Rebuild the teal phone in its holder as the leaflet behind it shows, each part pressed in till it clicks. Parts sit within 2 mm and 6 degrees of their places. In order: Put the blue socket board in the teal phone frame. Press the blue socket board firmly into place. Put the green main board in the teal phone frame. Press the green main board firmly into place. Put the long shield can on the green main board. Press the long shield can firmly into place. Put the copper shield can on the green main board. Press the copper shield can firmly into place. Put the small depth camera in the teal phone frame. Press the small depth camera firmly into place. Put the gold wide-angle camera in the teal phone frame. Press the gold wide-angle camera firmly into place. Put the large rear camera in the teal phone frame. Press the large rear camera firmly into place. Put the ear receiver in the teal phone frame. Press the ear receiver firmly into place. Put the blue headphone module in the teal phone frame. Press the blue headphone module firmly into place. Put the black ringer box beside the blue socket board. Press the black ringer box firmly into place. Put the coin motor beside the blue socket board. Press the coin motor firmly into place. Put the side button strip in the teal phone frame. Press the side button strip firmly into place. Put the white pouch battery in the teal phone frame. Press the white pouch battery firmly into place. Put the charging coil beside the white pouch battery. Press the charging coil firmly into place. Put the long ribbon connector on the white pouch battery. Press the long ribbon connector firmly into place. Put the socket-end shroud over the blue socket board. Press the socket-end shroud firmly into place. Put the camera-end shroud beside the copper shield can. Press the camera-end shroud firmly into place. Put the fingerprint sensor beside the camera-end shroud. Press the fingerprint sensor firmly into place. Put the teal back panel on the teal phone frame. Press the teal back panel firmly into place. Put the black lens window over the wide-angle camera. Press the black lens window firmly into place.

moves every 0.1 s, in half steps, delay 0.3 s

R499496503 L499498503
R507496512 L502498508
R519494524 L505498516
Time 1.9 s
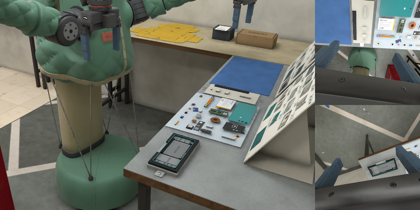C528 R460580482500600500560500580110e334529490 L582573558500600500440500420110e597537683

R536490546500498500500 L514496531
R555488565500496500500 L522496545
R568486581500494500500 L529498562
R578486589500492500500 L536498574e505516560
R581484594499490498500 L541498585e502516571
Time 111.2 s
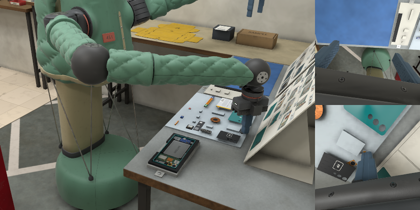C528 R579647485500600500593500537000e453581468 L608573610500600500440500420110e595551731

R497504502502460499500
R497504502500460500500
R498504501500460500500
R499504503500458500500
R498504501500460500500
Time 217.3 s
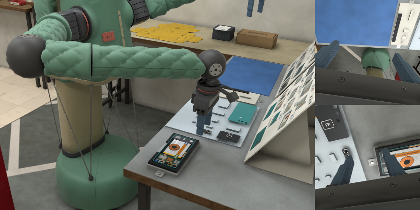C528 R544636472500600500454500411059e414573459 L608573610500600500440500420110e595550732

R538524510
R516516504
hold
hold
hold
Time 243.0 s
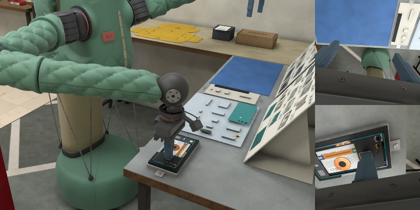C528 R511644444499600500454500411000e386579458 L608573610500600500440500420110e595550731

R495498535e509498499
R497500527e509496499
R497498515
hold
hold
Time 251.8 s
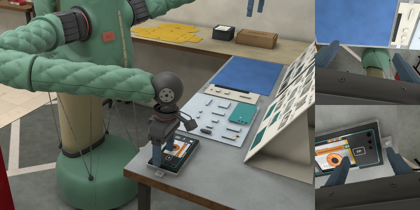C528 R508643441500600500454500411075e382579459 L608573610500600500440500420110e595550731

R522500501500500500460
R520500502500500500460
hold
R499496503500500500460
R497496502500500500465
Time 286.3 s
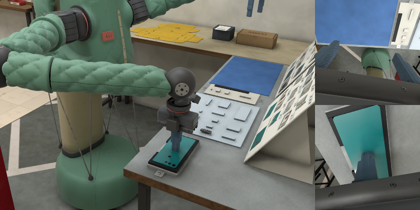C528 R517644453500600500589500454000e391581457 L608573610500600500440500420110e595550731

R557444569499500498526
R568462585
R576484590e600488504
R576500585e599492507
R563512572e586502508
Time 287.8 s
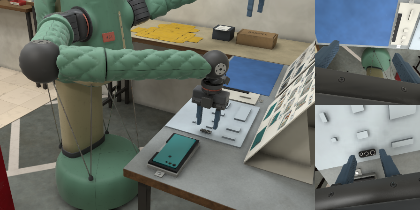C528 R546641485500600500589500454048e421577459 L608573610500600500440500420110e595550732

hold
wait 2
R497510499
R496522498
R495524499
R497516499
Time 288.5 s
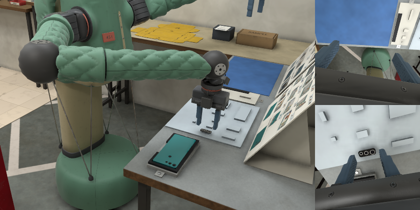C528 R545641484500600500589500454048e421577459 L608573610500600500440500420110e595550732

R498508501
hold
hold
R498496501500500500497
R498496501500500500496
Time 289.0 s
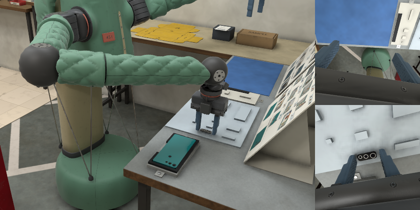C528 R545646484500600500589500454048e421579459 L608573610500600500440500420110e595550732

hold
hold
R498498501500500500497
hold
R497498499500500500497
hold
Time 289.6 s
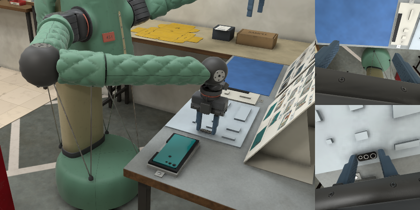C528 R545646484500600500589500454044e421579459 L608573610500600500440500420110e595551732

hold
hold
R498494501
R498490501
R498484501
R498478501
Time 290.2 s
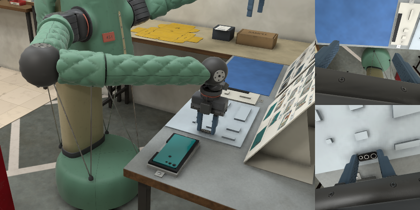C528 R545646484500600500589500454039e421579459 L608573610500600500440500420110e595551732

R498474501
R498476501
R497480499
hold
hold
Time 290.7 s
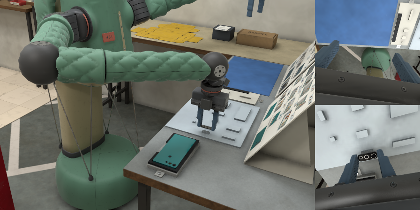C528 R545642484500600500589500454039e421578459 L608573610500600500440500420110e595551732

R498498501
hold
R494492494
R485480483
R471472462
R454472437e455496494
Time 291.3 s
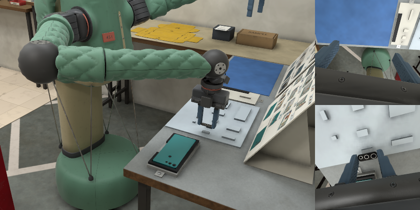C528 R545640484500600500589500454039e421577459 L608573610500600500440500420110e595551732

R440478414e443496494
R430484400
R429492398
R428498394
R433504402e451512499
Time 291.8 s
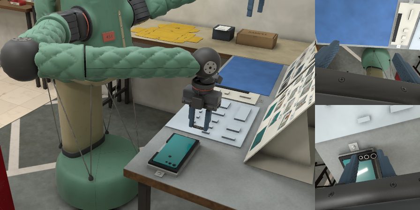C528 R534635469500600500589500454039e410575458 L608573610500600500440500420110e595550732

R440510414e461512500
R451514432e470508501
R463518450e484514500
R475516466e497512499
R483520480
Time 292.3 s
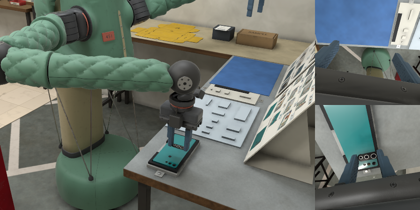C528 R517636443500600500589500454039e392578458 L608573610500600500440500420110e595550732

R492520491
R497516499
R499508503
hold
hold
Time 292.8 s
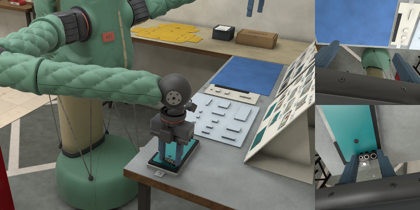C528 R512642435500600500589500454039e387580458 L608573610500600500440500420110e595550731

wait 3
R502496503
hold
R500496504
hold
hold
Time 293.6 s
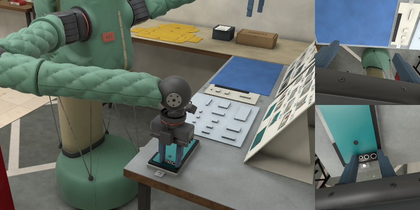C528 R512643436500600500589500454039e387581458 L608573610500600500440500420110e595550731

R498496501500498500500
R500496500
R500498500
R499500503
hold
R499498503500500500504
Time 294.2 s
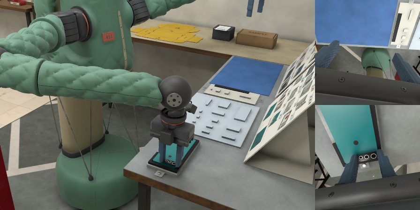C528 R513643436500600500589500455039e387581458 L608573610500600500440500420110e595550731

hold
hold
R499490503
R499486503
R498488501
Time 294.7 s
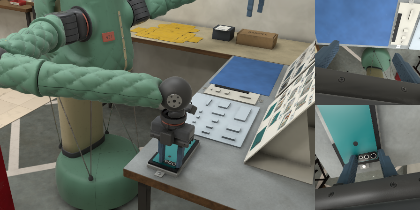C528 R513643436500600500589500455043e388581458 L608573610500600500440500420110e595550731

hold
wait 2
R499496503500500500460
R499498503500500500460
R499498503500500500460
R499498503500500500472
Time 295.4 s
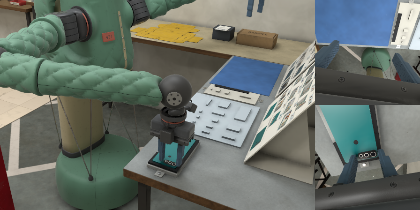C528 R512642436500600500589500455043e387581458 L608573610500600500440500420110e595550731

R499500503
R499506503
R498510501
R498512501
R498518501
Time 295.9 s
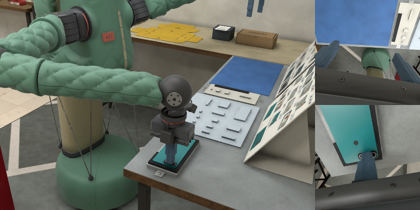C528 R513643436500600500589500455000e388581458 L608573610500600500440500420110e595550731

R498524501
hold
R498524501
hold
hold
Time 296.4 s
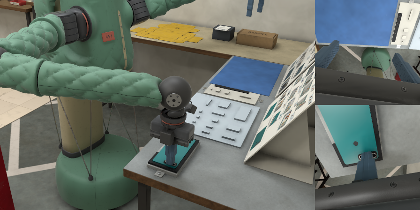C528 R513643436500600500589500455000e388581458 L608573610500600500440500420110e595550731

R498506501
R499486503500500500540
R500452504500500500540e512484500
R501416509499500498540e510472501
R501400513499500498540e513466502
R503410512500500500540
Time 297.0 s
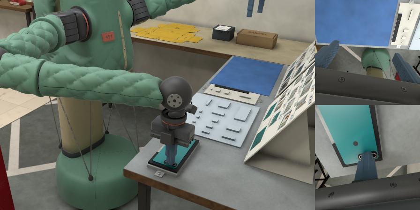C528 R513643436500600500589500455000e388582458 L608574610500600500440500420110e595551731

R503430510500500500540
R504450507500500500540
R502472503500500500522
hold
hold
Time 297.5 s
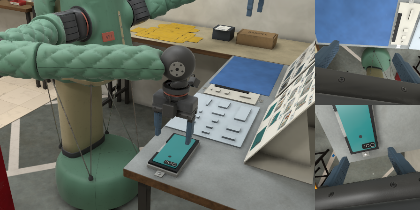C528 R513622438500600500589500455088e388574458 L608573610500600500440500420110e595550732

hold
hold
hold
hold
hold
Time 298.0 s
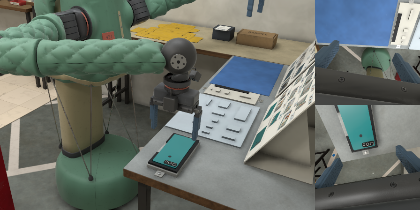C528 R514619438500600500589500455110e388573458 L608573610500600500440500420110e595550732

hold
hold
hold
hold
hold
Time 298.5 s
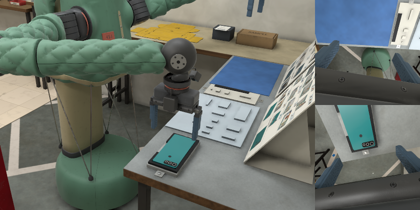C528 R514619438500600500589500455110e388573458 L608573610500600500440500420110e595550732

done
